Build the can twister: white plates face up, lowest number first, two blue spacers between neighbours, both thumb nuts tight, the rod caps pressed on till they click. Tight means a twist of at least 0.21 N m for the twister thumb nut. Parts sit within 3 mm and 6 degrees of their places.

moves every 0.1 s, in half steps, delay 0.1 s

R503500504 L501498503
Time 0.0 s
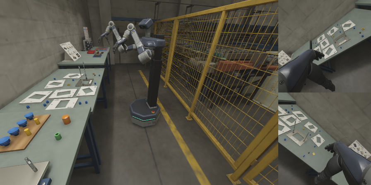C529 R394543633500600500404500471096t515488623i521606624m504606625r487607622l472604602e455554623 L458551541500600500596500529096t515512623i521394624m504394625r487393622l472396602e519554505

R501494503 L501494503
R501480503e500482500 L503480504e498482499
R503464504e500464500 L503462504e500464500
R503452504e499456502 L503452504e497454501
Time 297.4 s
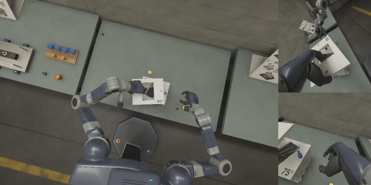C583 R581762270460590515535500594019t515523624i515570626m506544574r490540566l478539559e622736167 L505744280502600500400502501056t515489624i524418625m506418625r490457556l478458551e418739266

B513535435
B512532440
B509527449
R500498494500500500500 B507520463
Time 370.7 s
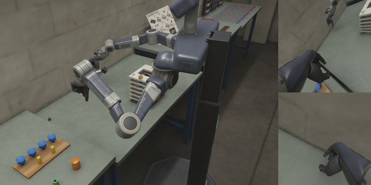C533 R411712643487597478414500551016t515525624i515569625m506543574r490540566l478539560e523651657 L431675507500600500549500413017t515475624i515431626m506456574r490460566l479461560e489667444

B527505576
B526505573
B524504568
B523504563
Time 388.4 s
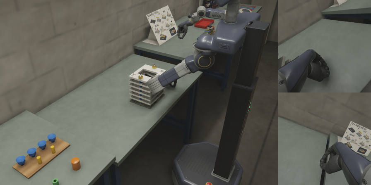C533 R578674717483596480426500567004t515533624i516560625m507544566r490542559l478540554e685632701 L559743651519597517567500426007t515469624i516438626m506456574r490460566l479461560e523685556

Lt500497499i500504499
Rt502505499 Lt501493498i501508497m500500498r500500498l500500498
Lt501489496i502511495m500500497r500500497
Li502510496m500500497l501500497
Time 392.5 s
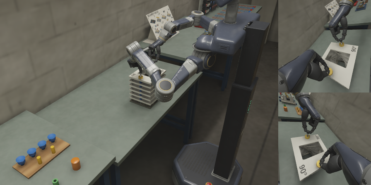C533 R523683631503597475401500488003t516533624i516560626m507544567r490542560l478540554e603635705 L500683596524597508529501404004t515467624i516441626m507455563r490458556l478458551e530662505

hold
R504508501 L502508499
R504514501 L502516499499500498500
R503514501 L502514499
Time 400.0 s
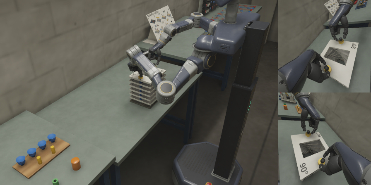C533 R523688631504597474401501488013t515527624i515567626m506544574r490540566l478539560e602638705 L500688595524597507529500404015t515473624i515432626m507456574r490460566l478461560e532665504

Ri500494500 Lt500496500i501505500
Rt500504500i501494500 Lt500496500i501505500
Rt500504500i501494500 Li501505500
Rt499500500i500497499 Lt500496500i500505500
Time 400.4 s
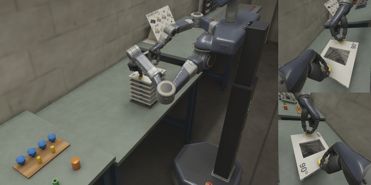C533 R523688631504597474401500488006t515531624i515561626m506544574r490540566l478539560e603638705 L500688595524597507529500404008t515469624i516437626m507456574r490460566l478461560e532665504

Rt500504499i501494498m500500499r500500499l501500499 Lt500496500i500501500
Rm500500497r500500497l501500497 Lt500497499i500505498r500500499l500500499
Li501506498m500500497r500499498l501500497
Rm500500497r500500497l500500497 Lt500495499i501508498r500500497
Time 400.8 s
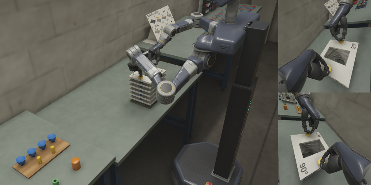C533 R523688631504597474401500488004t515532625i516560626m506544573r490540565l479539559e602638705 L500688595524597507529500404004t515467625i516439626m507456574r490460566l478461560e532665504

Rm500500497r500501498 Lt500495499m500500497r500500497l501500497
Rm500500497r500501498 Lm500500497r500499497l500499498
hold
hold
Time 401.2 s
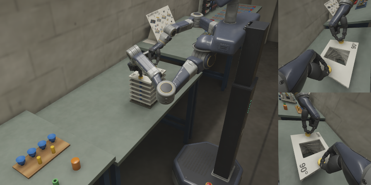C533 R523688631504597474401500488004t515532625i516560626m506544569r490541561l479539556e602638705 L500688595524597507529500404004t515467625i516440626m507456570r490459561l479460556e532665504

hold
hold
L504500499
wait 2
R504496501 L504496499
R504492501 L504492499
R504490501 L504490499
R504490499 L504490499
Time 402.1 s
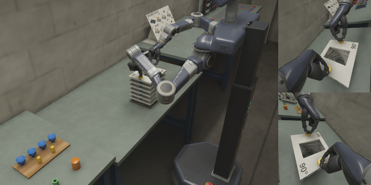C533 R523688631504597474401501488004t515533625i516560626m506544569r490541561l479539556e603638705 L500688595525597507529500404004t515466624i516439626m507456569r490459561l479460555e532665504

R504490499 L504490499
hold
Rt501503499i500495498r500500499l500501499
R504500501t501504499i500495499
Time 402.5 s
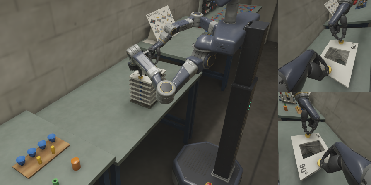C533 R523686631503597474401500488001t516534624i516558625m506544568r490541561l479540555e603637705 L500687595524597507529500404004t515466624i515439626m507456569r490459561l479460555e532665504

L503494501
hold
Rt500501500i500497499 Lt500497499i501506498
Ri500499500 Lt500499500i500502500
Rt500499500i500501500 Lt500501500i500499500
Rt500497500i500502500 Lt500502500i500498500
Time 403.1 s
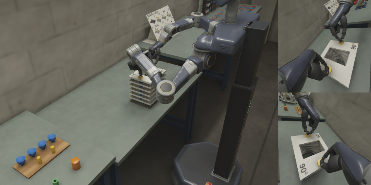C533 R523686631503597474401500488000t516535624i516557626m506544568r490541560l478540555e603637705 L500687595524597507529500404004t515466625i515438627m507456569r490459561l479460555e531665504

Rt500496500i500504500 Lt500504500i500497500
Rt500495500i499505500 Lt500505500i499496500
Rt500492500i499512499m500500502r500500502l500500502 Lt500508500i499492499m500500502r500500502l500500502
Ri499511499m500499503l501499503 Li500494499m500501503r500501503
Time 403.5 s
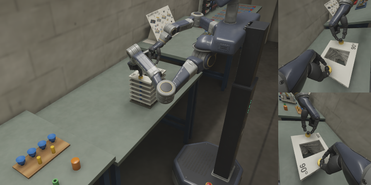C533 R523686631504597474401501488007t516531624i516562626m506544569r490541560l478540555e603637705 L500687595524597507529500404011t515471625i515435626m507456569r490459561l479460555e531665504

Ri499506500m500499504r500500502l501498503 Li500497499m500501503r500501503
Rt499498500m500500502r500500502l500499503 Lm500500502r500500502l500500502
R502496499i500499500m500500502r500500502l500500502 L504496499m500500502r500500502
R502482499m500501502r500500502 L504482499
R504466501 L503466501l501501501
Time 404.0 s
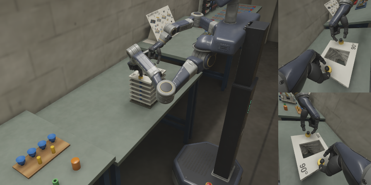C533 R523686631504597474401501488017t515525624i515571625m506543572r490541564l478539559e603637705 L500686595524597507529500404018t514476624i515430625m507457573r490460565l478460559e531665504

R507454502i500499500r500499501e504474501 L504454499m499499501e486466503
R512448504r500499501e509468501 L503448490i500501500
R534456514 L504456467
R558468523 L505468441
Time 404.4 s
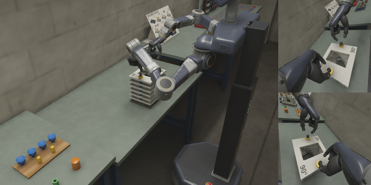C533 R524677631503597474401500488017t515525624i515570625m506544574r490540566l479539559e604632705 L500677594524597507529500404018t514476624i515430625m506456574r490460566l479461559e530659504

R577476529 L509474421
R587478534e580496532 L510478412
R580482532e579496526 L508480419
R568486528e567500517 L506484430
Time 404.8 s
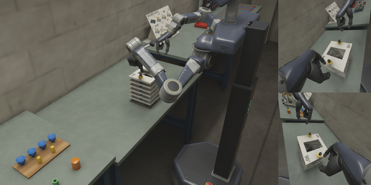C533 R539671637503597474401500488017t515525624i515570625m506544574r490540566l479539559e618630711 L501671578524597508529500404018t514476624i515430625m506456574r490460566l479461560e538659496

R551488521 L504488448
R537492515 L502490463
R520496508 L502494480
hold
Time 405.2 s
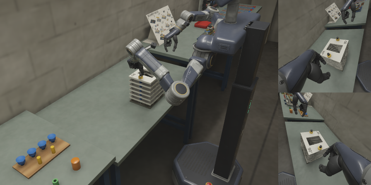C533 R551669642503597474401500488017t515525624i515570625m506544574r490540566l479539559e631631714 L501669565524597508529500404018t514476624i515430625m506456574r490460566l479461559e543659492

hold
hold
hold
hold
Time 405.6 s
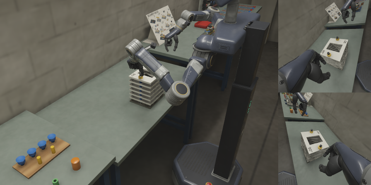C533 R551669642504597474401500488017t515525624i515570625m506544574r490540566l479539559e631631714 L501668565524597507529500404018t514476624i515430625m506456574r490460566l479461559e544658492

hold
hold
hold
hold
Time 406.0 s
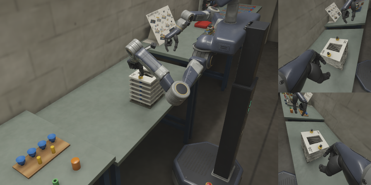C533 R551669642504597474401500488017t515525624i515570625m506544574r490540566l479539559e631631714 L501668565524597507529500404018t514476624i515430625m506456574r490460566l479461559e544658492

hold
hold
hold
hold
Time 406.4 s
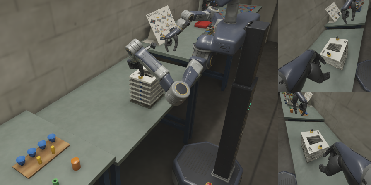C533 R551669642504597474401501488017t515525624i515570625m506544574r490540566l479539559e631631714 L501669565524597507529500404018t514476624i515430625m506456574r490460566l479461559e544658492

done
